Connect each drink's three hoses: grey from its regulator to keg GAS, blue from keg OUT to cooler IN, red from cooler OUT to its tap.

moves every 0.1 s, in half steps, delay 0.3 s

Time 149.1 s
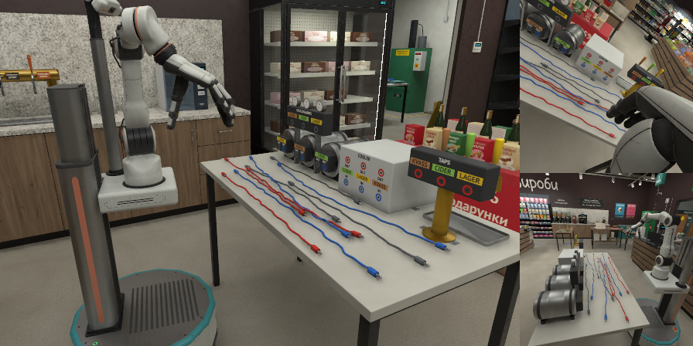C518 R453545505499600501596501528136t521485675i530648677m506649678r482650673l460647646e381489584

hold
R500498503i499500500m500498500
Ri497500500m500473498r500485502l500497502
Ri494500500m501437479r501441491l502469509
R500500500i493500499m502423446r502416458l509424494
Rm503444439r503429424l511414454
Rm502477456r501467434l507445436
Rm501495483r501494465l501486451
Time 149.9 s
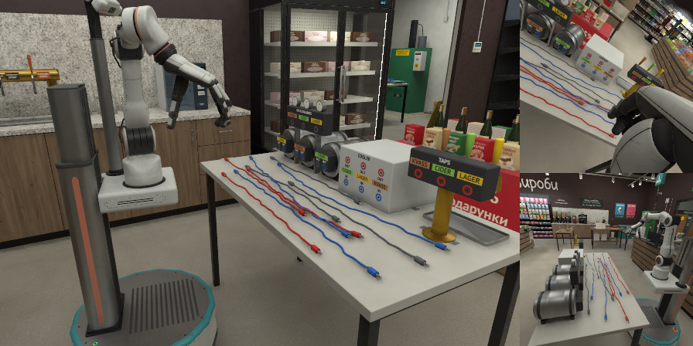C518 R453545505499600501596501528110t521484675i524647677m507585655r483589661l464609655e381489584

Rm500498491l500502478
Ri499501500m500500494r501501497l501501492
R500492503t500506501i499496500l501500495
R500480503t500511501i500490500
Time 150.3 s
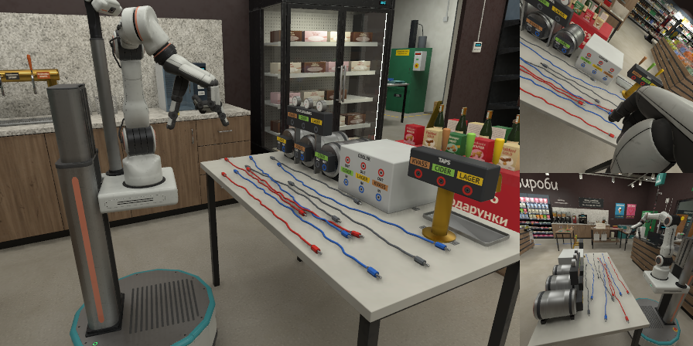C518 R453545505499600501596500528097t521484675i522643678m509562610r485556596l469556590e381489584

R500480503t500513501i500488500
Rt500513500i500489500
Rt500512500i500488500
Rt500512500i500488500
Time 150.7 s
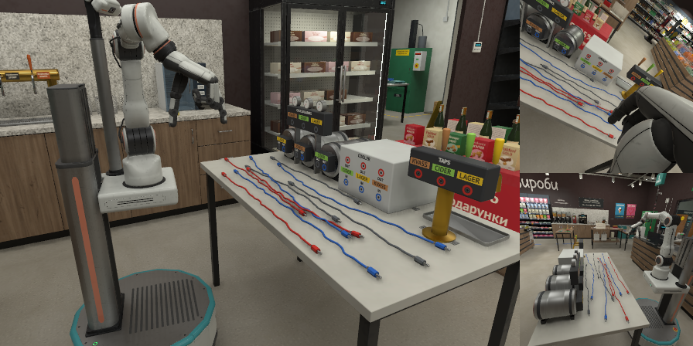C518 R453542505499600501596500528081t522495677i521633678m509562606r486557594l469556585e381489584

Rt500513500i500489500
Rt500512500i500488495
Rt500510499i500488488
R498498501t500509494i501488481
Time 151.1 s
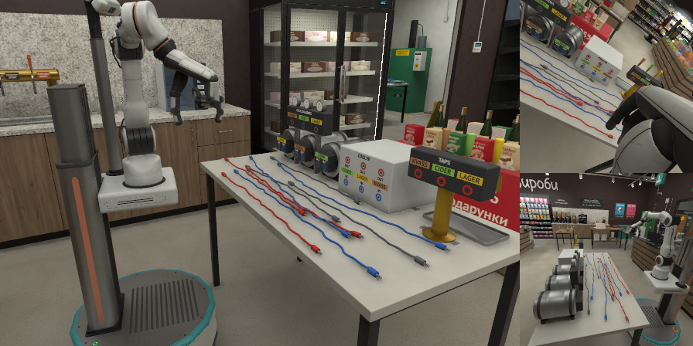C518 R453542505499600501596501528059t522510677i521619678m509562606r486557594l469556585e381489584

Rt500510487i502489484
R500498503t500509485i502490491
Rt500503491i502491497
Rt501506490i501494499
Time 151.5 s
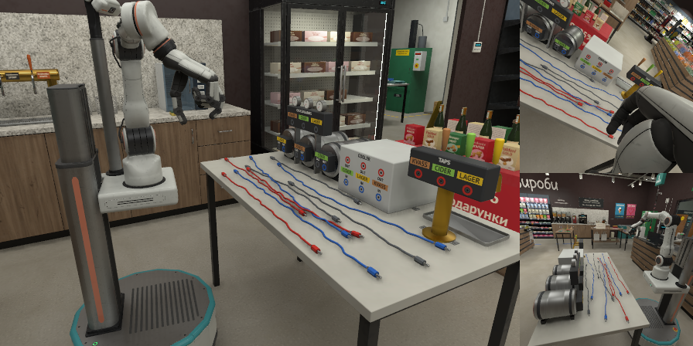C518 R453542505499600501596500528036t522524671i523601659m509562606r486557594l469556585e381489584

Rt502510493
R500498500t502511495
R500492500t499499502i500497499e500494500
R500480503t500505500i502488495m500500497r500500497l501500497e500480500
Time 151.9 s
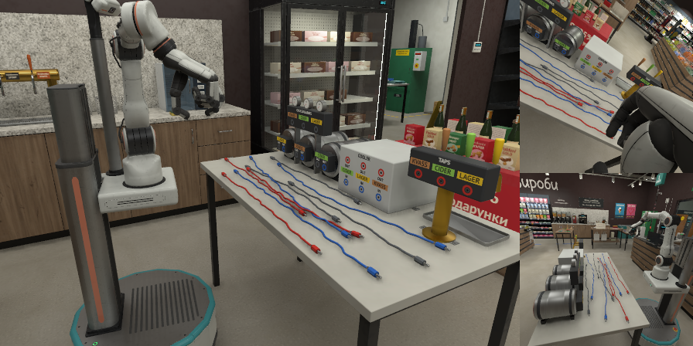C518 R453542505499600501596501528023t523533656i525593657m509562606r486557594l469556585e381489584

R500466503t501503499i500499500m500500499r500500501l501500500e500466500
R500454503t502511495i501494498m500500498r500500499l501500499e500460500
R500446500t501501499i499506503m500500502r500500502l500500501e502458499
R500450500l500500501e502458499
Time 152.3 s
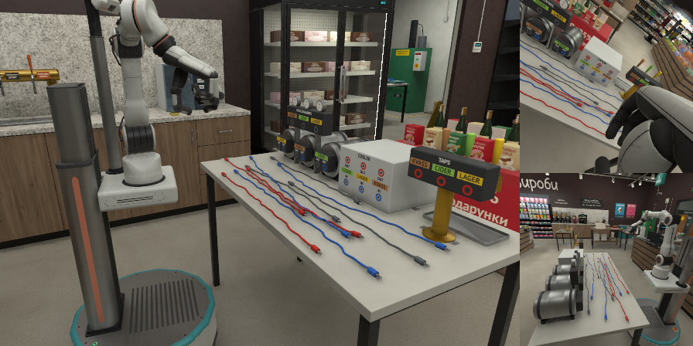C518 R453539505499600501596500528014t523538656i526587654m509562604r486557592l470556583e381487584

R500458500e500458500
R500458503e500458500
R500458503e500458500
R500458503e500460500
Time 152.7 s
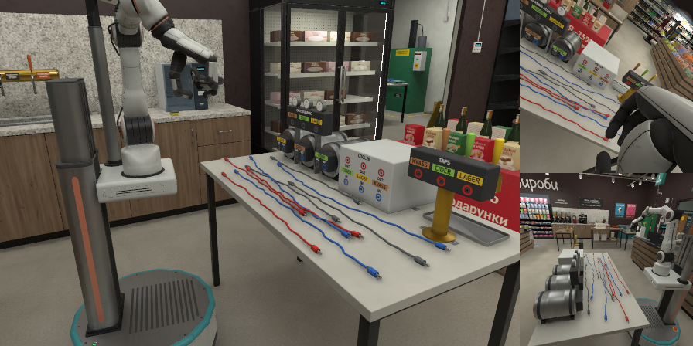C518 R453527505499600501596500528014t524541655i525592657m509562605r486557594l470555585e381476584

R501460502e500460500
R500460500e500460500
R498460501e500460500
R500464503e498460501
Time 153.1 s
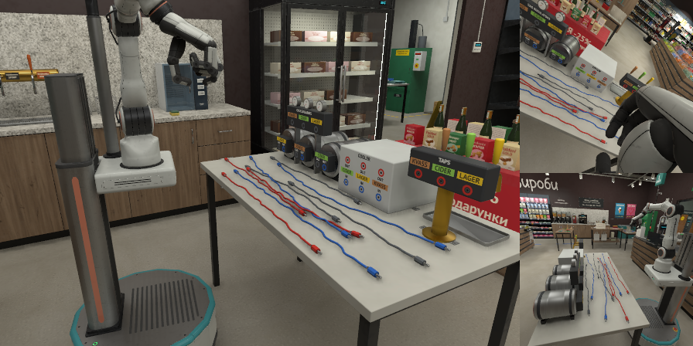C518 R453518505499600501596500528014t524541655i525592657m509562605r486557594l470555585e381467584

R500474503e500460503
hold
hold
hold
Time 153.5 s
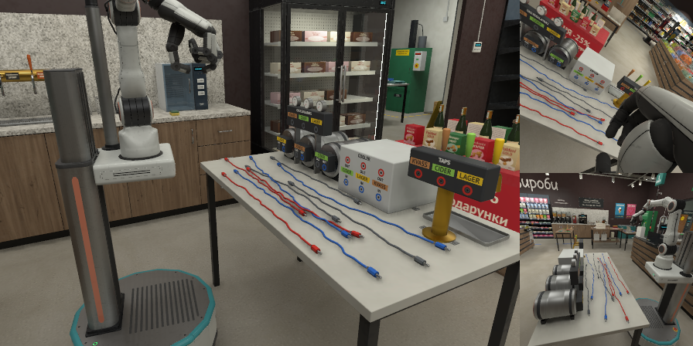C518 R453511505499600501596501528014t524541655i525592657m509562605r486557594l470555585e381458584

hold
hold
hold
hold
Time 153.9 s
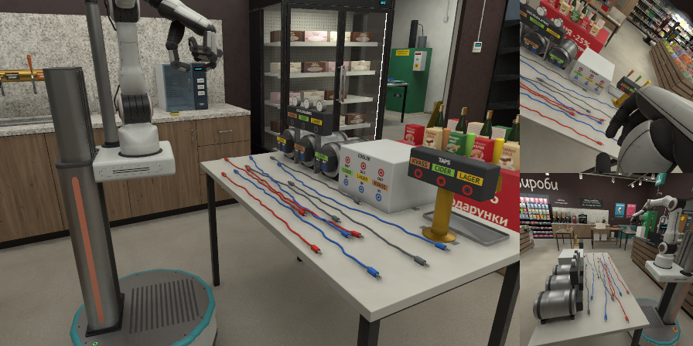C518 R453511505499600501596501528014t524541655i525592657m509562605r486557594l470555585e381457584

R501500502
R503502500501502502500
R504506502501504504500
R505510503501506504500
R507512502501506504500
R508514501502506506500
R510516502502508506500
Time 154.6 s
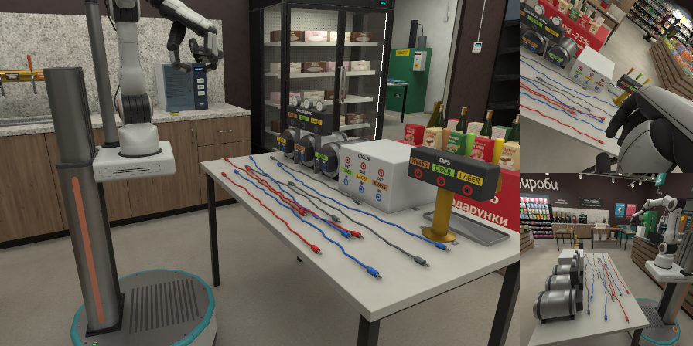C518 R453512505497600502597503525014t524541655i525592657m509562605r486557594l470555585e382458584

R510520502504510507500
R513522502504510507500
R515524503502512509500
R515526503502514509500
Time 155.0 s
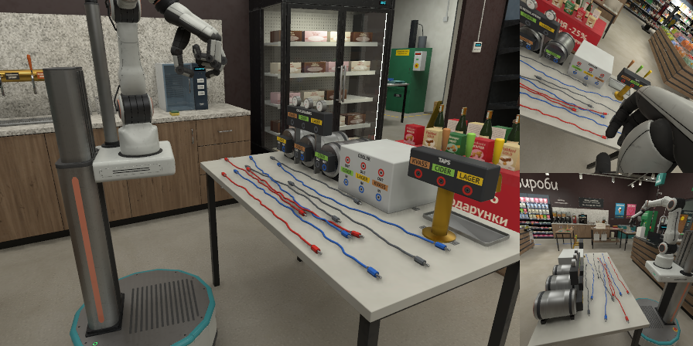C518 R455516505492600505598507519014t524541655i525592657m509562605r486557594l470555585e382458583

R517528504502514509500
R520530504502514509500
R521532503501516510500
R524534503501518510500
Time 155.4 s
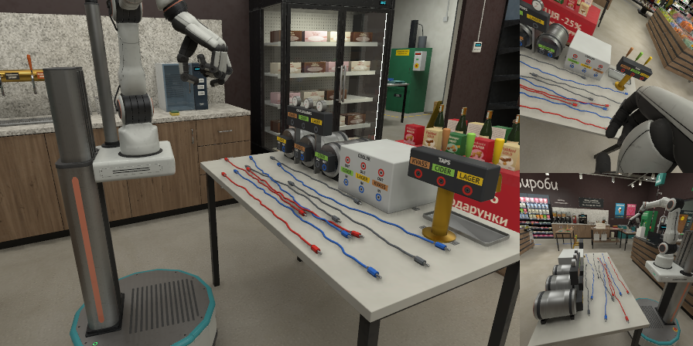C518 R458522506485599508599514510014t524541655i525592657m509562605r486557594l470555585e384458582

R525536505501518510500
R526536506501518510500
R529538506499520508500
R531540508498520507500
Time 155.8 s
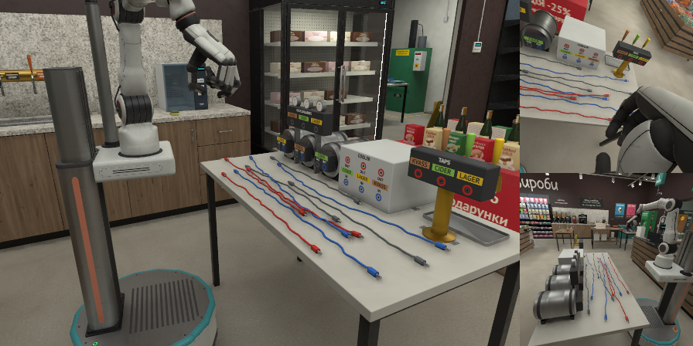C518 R463529506479597512598521499014t524541655i525592657m509562605r486557594l470555585e386458580

R533540508498520507500
R533542508497522508500
R532544504494522508500
R531546502492522507500
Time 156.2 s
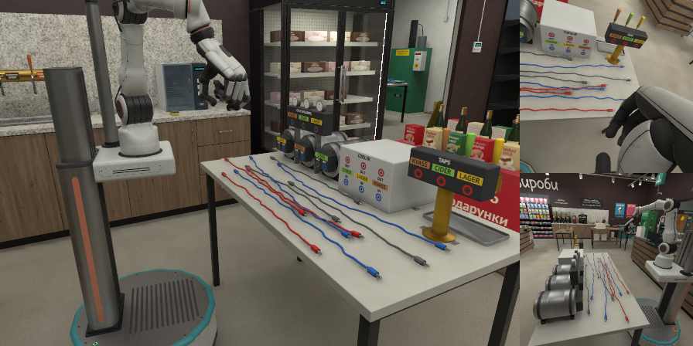C518 R470539508473595516594529483014t524541655i525592657m509562605r486557594l470555585e390459578

R531546500490522506500
R533546498487520506500
R536544498485520505500
R537544500486520502500
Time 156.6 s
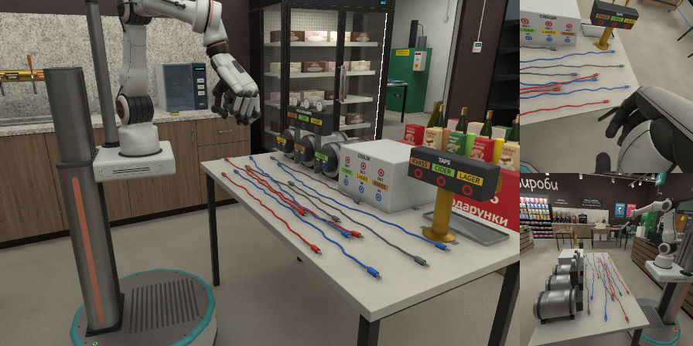C518 R477549508470594517587535465014t524541655i525592657m509562605r486557594l470555585e394460577

R541544502486520499500
R546542505486518496500
R550542509485516495500
R553540513485514492500
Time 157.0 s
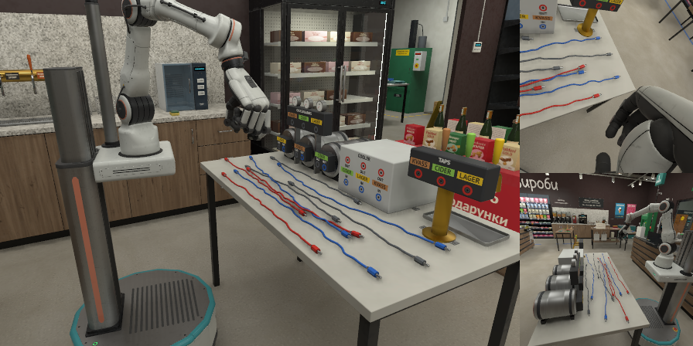C518 R485559507469594513580533449014t524541655i525592657m509562605r486557594l470555585e399461575

R557538517485512489500
R559538523487512488500
R560536530490510485500
R564534535493508482500
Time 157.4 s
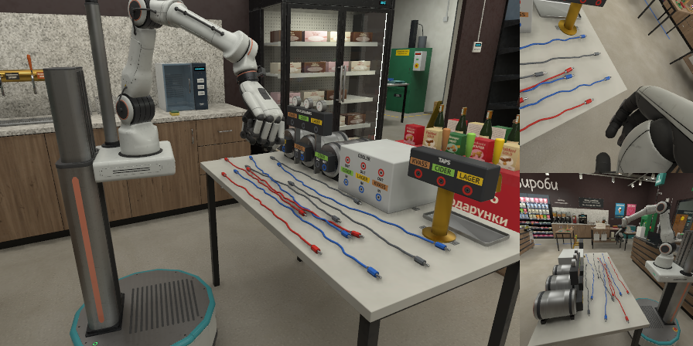C518 R498569509475597506574524437014t524541655i525592657m509562605r486557594l470555585e405463575

R565532542493506480500
R566534549496504480500
R565532557497502479500
R566532565500500479500
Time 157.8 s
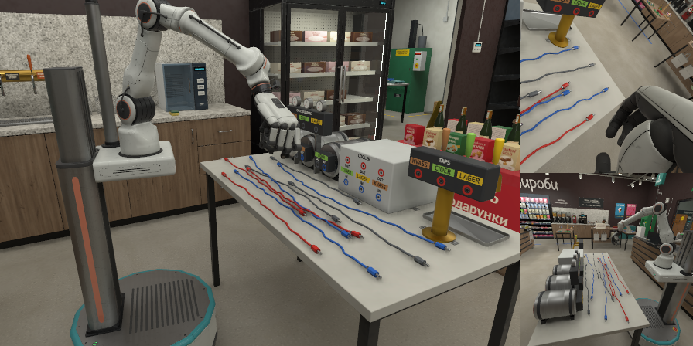C518 R513577516486599502572511431014t524541655i525592657m509562605r486557594l470555585e411465576

R564530569503498479500
R563532570503494479500
R562532576503490479500
R559532581506486479500
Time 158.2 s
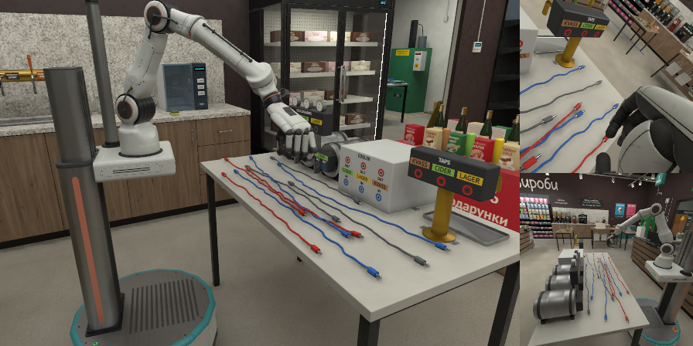C518 R528585529500600502572501431014t524541655i525592657m509562605r486557594l470555585e417468579

R556534586508482482500
R547536594511480485500
R538536602514480485500
R529536607516480488500
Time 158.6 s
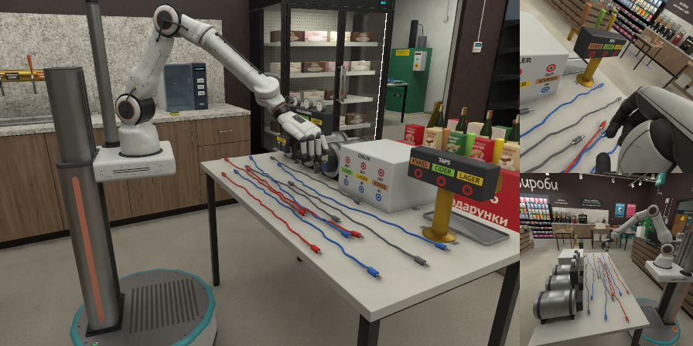C518 R541591544512599505577494437014t524541655i525592657m509562605r486557594l470555585e422470580

R520540612519478492500
R513540610517474496500
R507540594511466498500
R505536564504460499500
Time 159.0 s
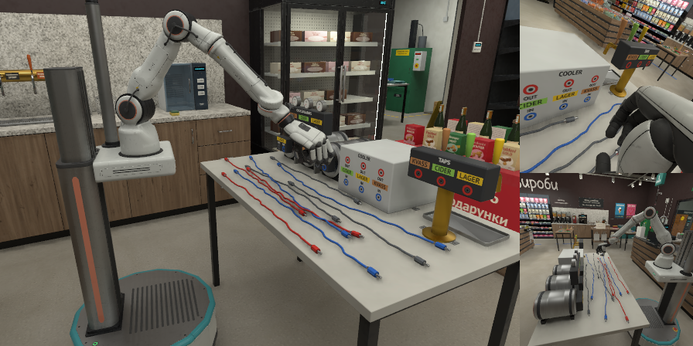C518 R550600568518597518586493449014t524541655i525592657m509562605r486557594l470555585e429474583

R500532531497458500500
R496528511493458501500
R491530505491460502500
R485532505491460502500
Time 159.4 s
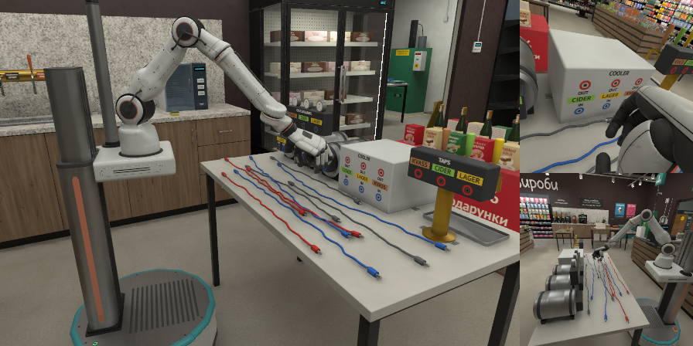C518 R552610587512596527597495476014t524541655i525592657m509562605r486557594l470555585e437480584

R481530511495462504500
R480522523501466504500
R480510538508472503500
R481500545514480504500
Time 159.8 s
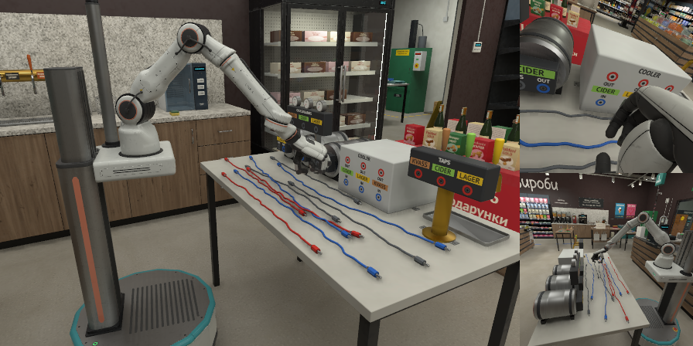C518 R549617588503597523600497503014t524541655i525592657m509562605r486557594l470555585e440484582

R482494547515484505500
R482492544515486505500
R483490541514488504500
R483490538514488504500
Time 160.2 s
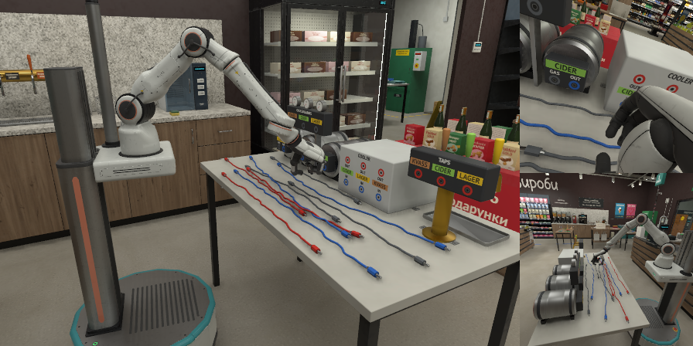C518 R545619597494595529597499522014t524541655i525592657m509562605r486557594l470555585e443488581

R483490533514488504500
R484492527511490504500
R484492524510490505500
R484494521508492503500
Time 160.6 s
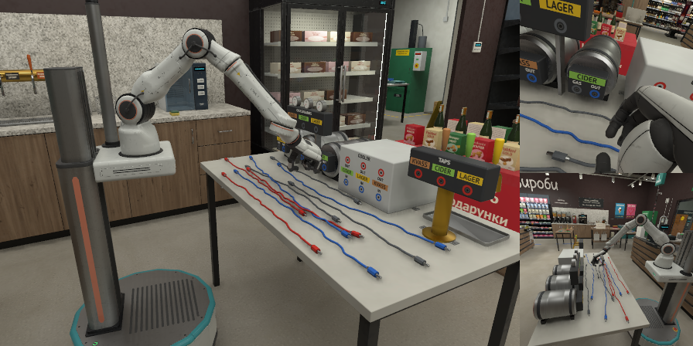C518 R540617607487591538594500533014t524541655i525592657m509562605r486557594l470555585e445489581

R487494516507494502500
R490494513507494502500
R492494509
R494496505503498500500
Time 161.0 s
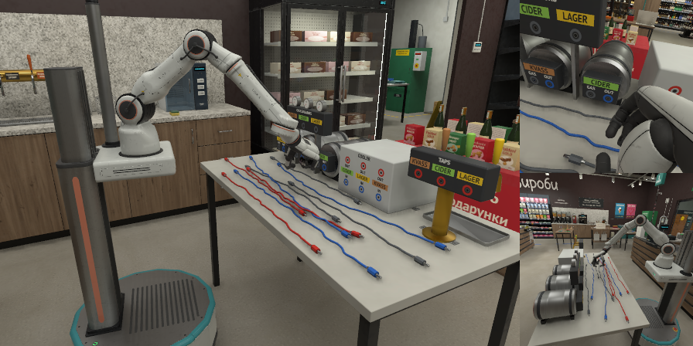C518 R537616612482589542592500539014t524541655i525592657m509562605r486557594l470555585e445490581

R495496504503498500500
hold
hold
hold
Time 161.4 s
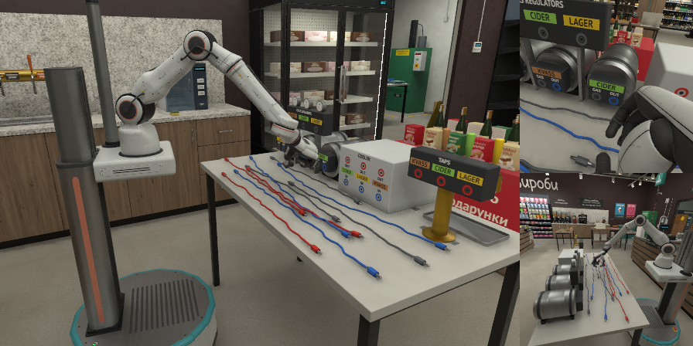C518 R536615614480588544591500541014t524541655i525592657m509562605r486557594l470555585e446490581

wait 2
R497498500
R496496498
hold
R497498500
hold
R498500501
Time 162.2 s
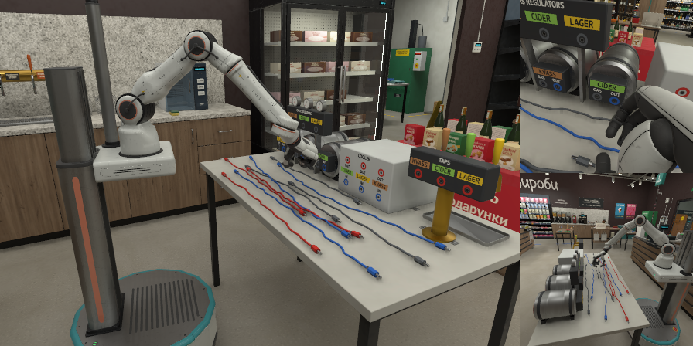C518 R536615614480587544591500541014t524541655i525592657m509562605r486557594l470555585e446490581

R498516501
R498536501
R497556500
R499566498
R497562500
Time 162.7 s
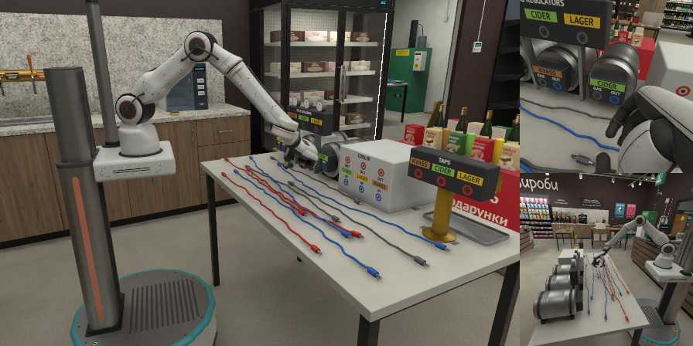C518 R536619614480587544591500541014t524541655i525592657m509562605r486557594l470555585e447493581

R498544501
R498520501
R497506500
hold
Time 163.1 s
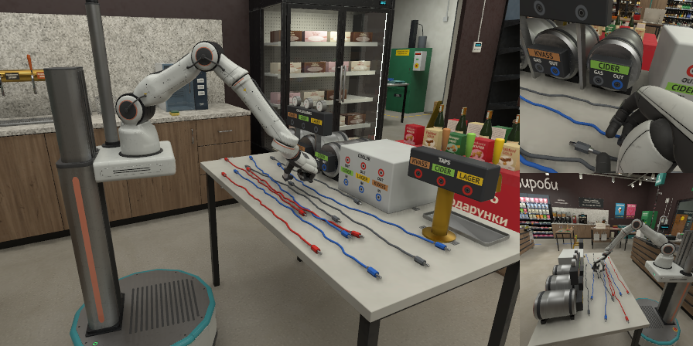C518 R536632614480587545591500541014t524541655i525592657m509562605r486557594l470555585e453501580

hold
R492504518t500504500i500497500
R484512537498498501500t500507500i500495500
R481520548498496501500t500506500i500495500
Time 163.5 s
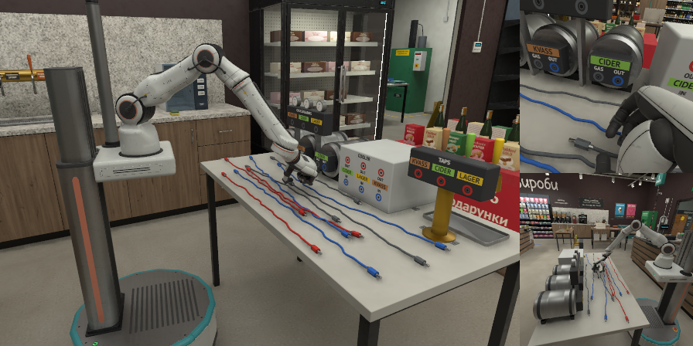C518 R536633614480587544591500541014t524541655i525592657m509562605r486557594l470555585e453501580

R482524544i501494500
R488524526i501494500
R498520510t500501500
R512510505t500502500i500500499
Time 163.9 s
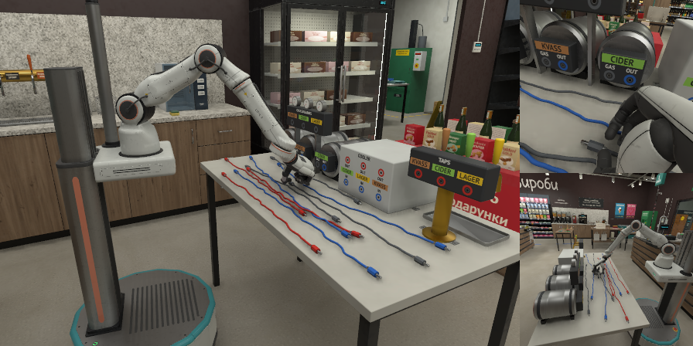C518 R532637623479587544591501543005t524547655i525587657m509562605r486557594l470555585e454502584

R521500509t500497500i499505499
R518484506t499492500i498509500
R510470494t499491500
R512466471t500495500i499504500
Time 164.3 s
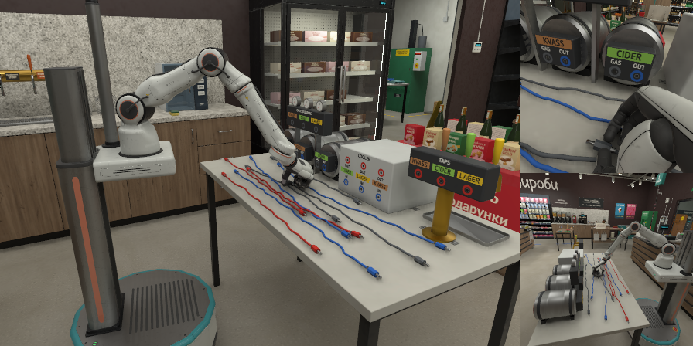C518 R535640625479587544590501543004t525548655i526585656m509562605r486557594l470555585e456505585

R519472455t500499500
R519480455
R512486468500498500500t500501500
R507492484
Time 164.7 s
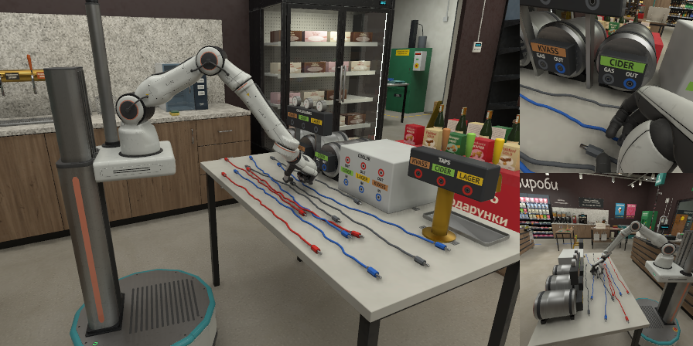C518 R538634620479588544591500542015t524540655i524592657m509562605r486557594l470555585e455503583

hold
hold
hold
R485508516502504499500i500501500
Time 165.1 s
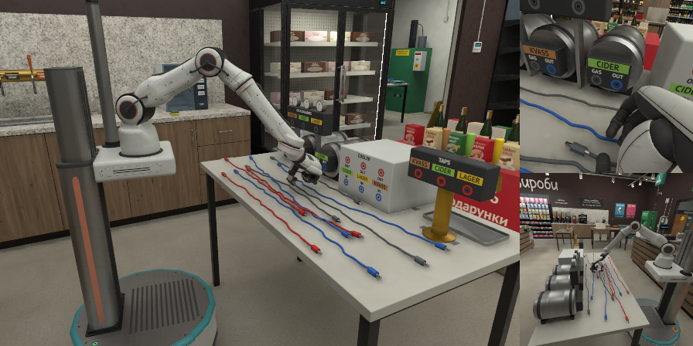C518 R540632615479587543590501543014t524541655i524592656m509562605r486557594l470555585e455504581

R473518533502506499500
R467530544501508502500
R469536540501508502500
R478536524
R492528509
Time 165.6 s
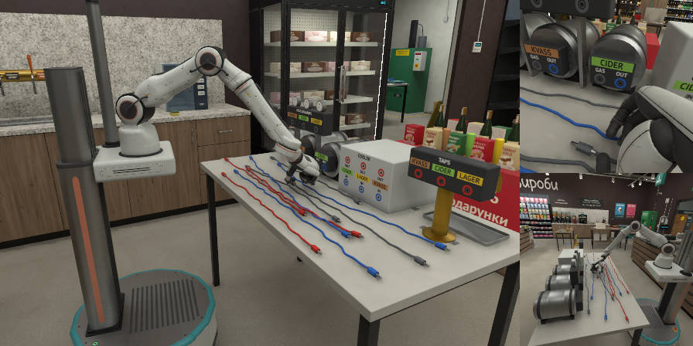C518 R537635620480587545591500541015t524541655i524593657m509562606r486557594l470555585e454503584

R498516501t500499501
Ri500495500
hold
R497512503t497499502i500495500
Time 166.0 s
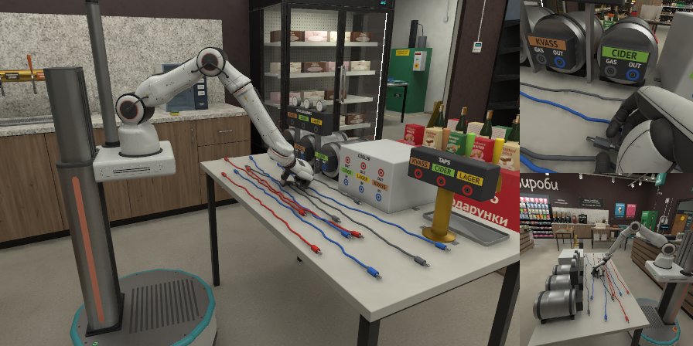C518 R534641624481587546593500538015t526541653i524593657m509562606r486557594l470555585e456505585

Ri501495500
Ri501495500
Ri501494500
Rt497499503i500494500
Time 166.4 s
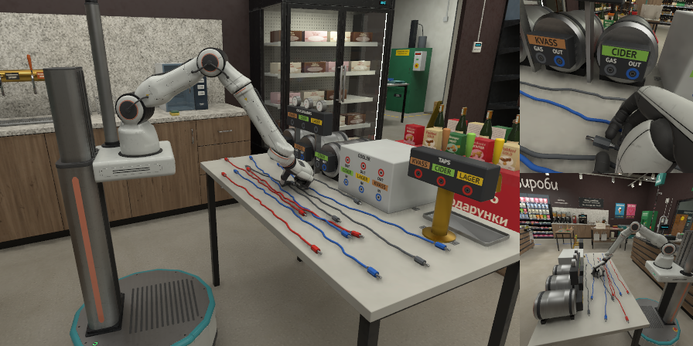C518 R534641624481587546593501538013t527541652i525589657m509562605r486557594l470555585e456505585

Ri500494500
Ri500494500
Ri501494499
Ri501493499
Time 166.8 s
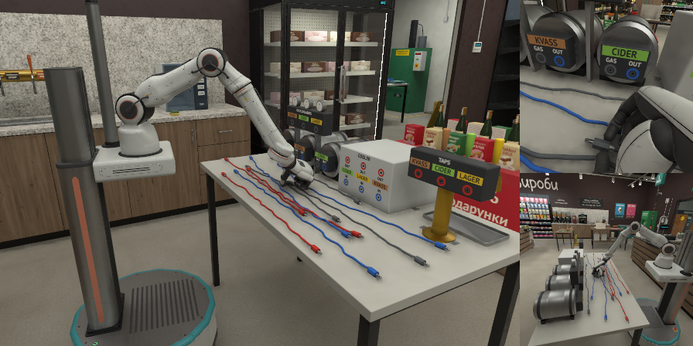C518 R534641624481587545593501538010t527540652i526583657m509562605r486557594l470555585e456505585

Ri501494499
Ri500494499
Rt498507501i501495497r500500499l500500499
Rt499519496i503485490m500500496r500500496l500501497
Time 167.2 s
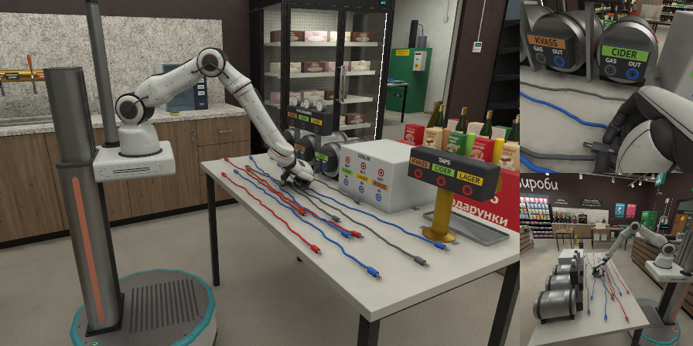C518 R534641624481587545593501538007t527541652i526576657m509562605r486557594l470555585e456505585

Rt501529490i506476483l501501496
Rt501532487i505474481m500500495r500500496l501501496
Ri505474481m500500495r500500496l501501496
Rt501532486i506474481r500500496
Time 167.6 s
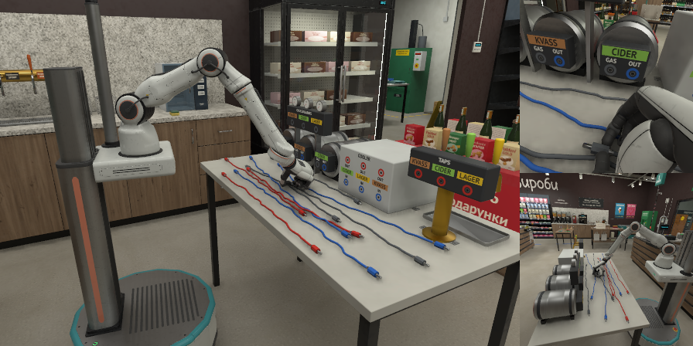C518 R534641624481587545593501538004t527542653i528573656m509562603r486557592l469556583e456505585

Ri506473480m500500496r500501496l501501497
Rt501533486m500500496r500501496l500501497
R501510507
R508502509m500500496r500501496l500501497
